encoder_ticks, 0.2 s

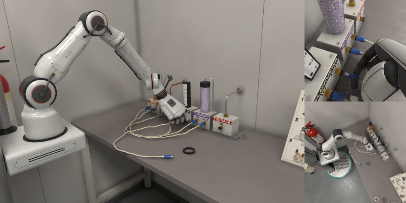R joints 3 41 101 129 -27 -26, 748 -91 32, 44 27 -86, 6 -96 -27, 0, tips 27 51 154, 26 81 156, 9 65 86, -14 62 77, -32 61 70. Torso joints 506. Base. Camera -185 -1019 549, 60 75 -29, 77 -64 -5
2085,2511,3194,3510,1739,1755,0,27,51,154,26,81,156,9,65,86,-14,62,77,-32,61,70,506,0,0,2048

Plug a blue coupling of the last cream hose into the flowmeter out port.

2087,2519,3177,3523,1743,1730,0,30,63,150,29,68,149,9,65,88,-14,63,78,-31,60,71,506,0,0,2048
